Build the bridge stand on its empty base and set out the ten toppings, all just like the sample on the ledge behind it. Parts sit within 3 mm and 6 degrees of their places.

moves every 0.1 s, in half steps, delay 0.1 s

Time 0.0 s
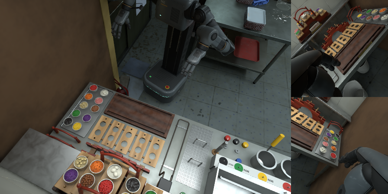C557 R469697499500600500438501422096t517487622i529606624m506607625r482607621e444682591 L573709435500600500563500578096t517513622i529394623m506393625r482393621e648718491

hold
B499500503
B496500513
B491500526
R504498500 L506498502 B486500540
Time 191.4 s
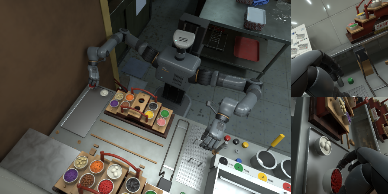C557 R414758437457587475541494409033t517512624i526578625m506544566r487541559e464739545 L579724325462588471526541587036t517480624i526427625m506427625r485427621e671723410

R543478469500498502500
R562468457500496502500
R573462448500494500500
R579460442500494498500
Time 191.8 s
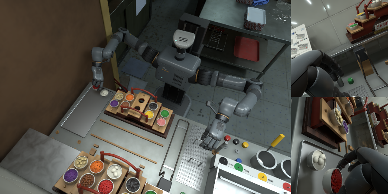C557 R424753429456586474543495410033t517512624i526578625m506544566r487541559e462736544 L579724325462588471526541587036t517480624i526427625m506427625r485427621e671723410

R581458442500494500500e475472466
R579458442500494500500
R579458442498494500500
R581462442500494500500
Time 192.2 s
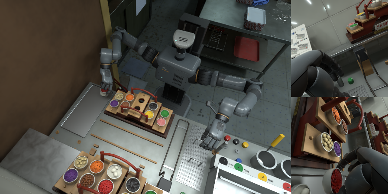C557 R442744416458586473546495412033t517512624i526578625m506544566r487541559e457729536 L579724325462588470526541587036t517480624i526427625m506427625r485427621e671723410

R579460444500494500500
R579460444498494500500
R579460444498494500500
R579460444498494500500
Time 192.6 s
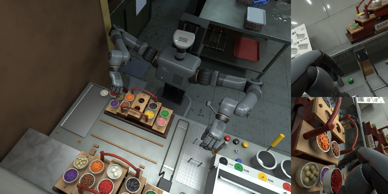C557 R459735404459586471550495414033t517512624i526578625m506544566r487541559e453717525 L579725325462588470526541587036t517480624i526427625m506427625r485427621e671723410

R579460442498494500500
R579464442500494500500e511438435
R579468442500494498500e518438433
R581470442498494500500e522444432
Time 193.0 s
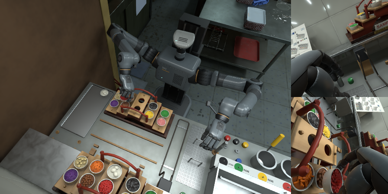C557 R477727391460586469554495416033t517512624i526578625m506544566r487541559e454704511 L579725325462588471526541587036t517480624i526427625m506427625r485427621e671723410

R579476442498494500500e524452432
R562494455e518468447
R542510471e511482467
R519512488498498500500
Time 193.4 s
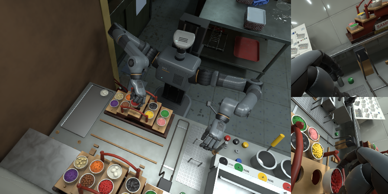C557 R492724380461586468556495417033t517512624i526578625m506544566r487541559e459694497 L579725324462588471526541587036t517480624i526427625m506427625r485427621e671723410

hold
hold
hold
R500514500502500498500
